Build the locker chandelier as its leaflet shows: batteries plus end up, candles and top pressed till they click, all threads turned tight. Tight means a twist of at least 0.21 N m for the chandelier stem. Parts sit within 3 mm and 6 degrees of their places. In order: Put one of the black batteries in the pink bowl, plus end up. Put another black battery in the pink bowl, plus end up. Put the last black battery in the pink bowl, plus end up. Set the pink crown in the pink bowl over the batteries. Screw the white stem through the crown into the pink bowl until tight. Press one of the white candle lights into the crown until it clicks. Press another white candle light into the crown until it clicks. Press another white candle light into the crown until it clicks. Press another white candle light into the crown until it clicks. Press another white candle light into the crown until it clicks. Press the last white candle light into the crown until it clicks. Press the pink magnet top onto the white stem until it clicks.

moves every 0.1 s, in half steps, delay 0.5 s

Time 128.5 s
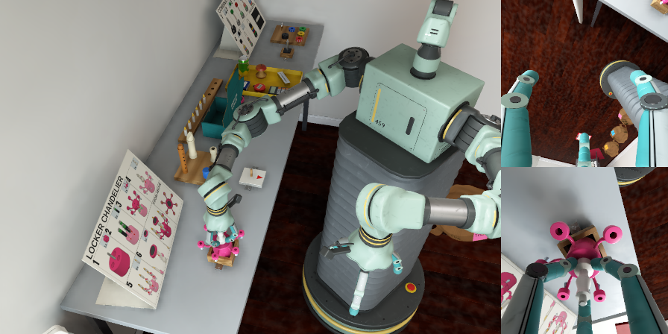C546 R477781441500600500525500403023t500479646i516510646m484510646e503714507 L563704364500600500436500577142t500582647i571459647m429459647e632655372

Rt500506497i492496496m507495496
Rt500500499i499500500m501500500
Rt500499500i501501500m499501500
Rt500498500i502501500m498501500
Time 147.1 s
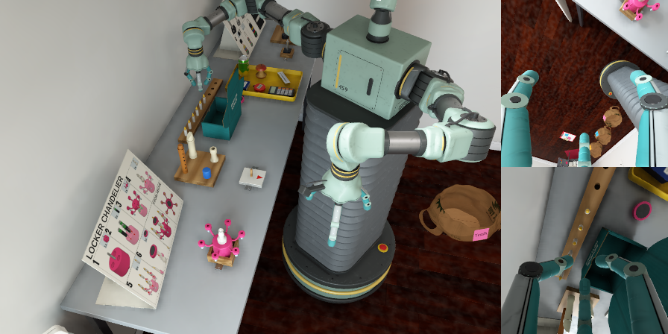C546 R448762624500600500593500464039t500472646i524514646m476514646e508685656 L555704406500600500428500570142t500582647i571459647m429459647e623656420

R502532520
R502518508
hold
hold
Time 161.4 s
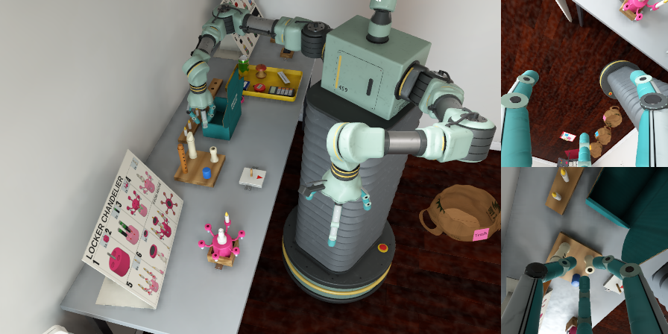C546 R455762564501600500597499475029t500477647i519511647m480511647e481690627 L555704406500600500428500570142t500582647i571459647m429459647e623655420

R478526628
R478526628e537498535 Le493502499
R479526625
R482526617
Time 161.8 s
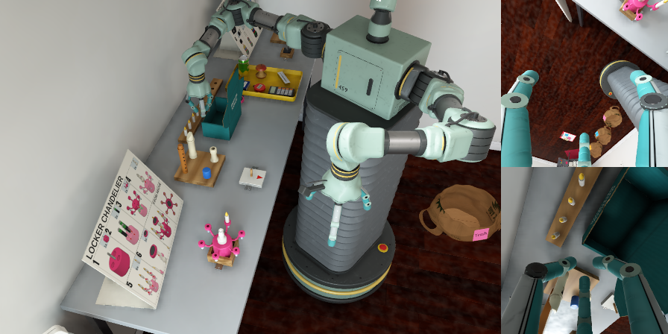C546 R451767587500600500597500475029t500477647i519511647m480511647e491689641 L555704406500600500428500570142t500582647i571459647m429459647e623655420

R485526602501502502500
R489524584
R491520559
R494516540
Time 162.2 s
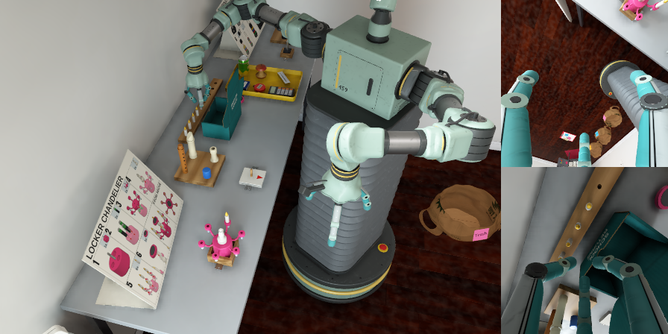C546 R447772610501600500597499474029t500477647i519511647m480511647e499687649 L554704406500600500428500570142t500582647i571459647m429459647e623655420

R500510521
hold
hold
R503496501
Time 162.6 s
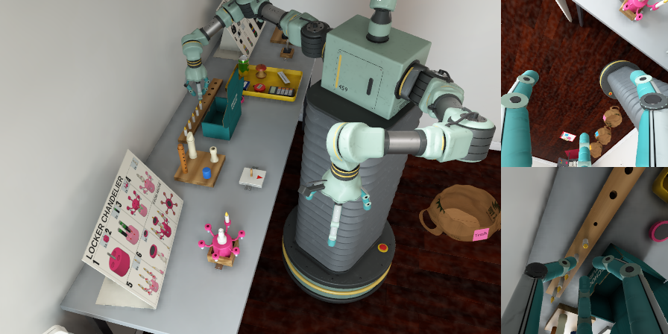C546 R444777627500600500596500473029t500477647i519511647m480511647e503687652 L554704406500600500428500570142t500582647i571459647m429459647e623656420

hold
R503498501
R502506499
R504516498
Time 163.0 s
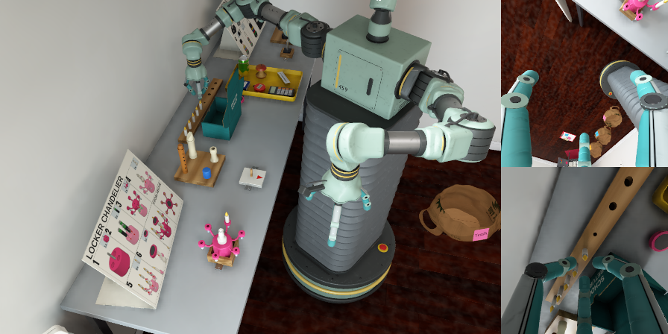C546 R444779631500600500596500473029t500477647i519511647m480511647e503687652 L554704405500600500428500570142t500582647i571459647m429459647e623656420

R503532496
R505546497
R504552498
R504552498
R502542499
R504530500
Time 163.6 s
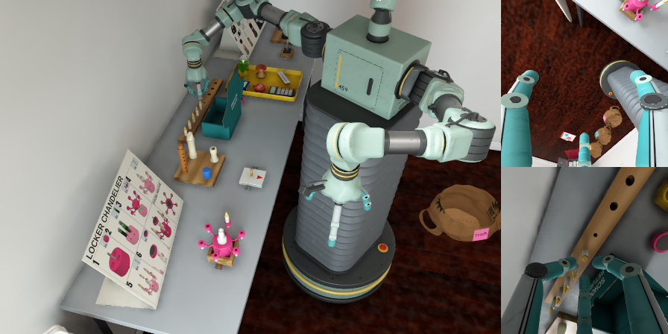C546 R444781631500600500596500473029t500477647i519511647m480511647e502688652 L555704405500600500428500570142t500582647i571459647m429459647e623656420

R503514501
hold
hold
hold
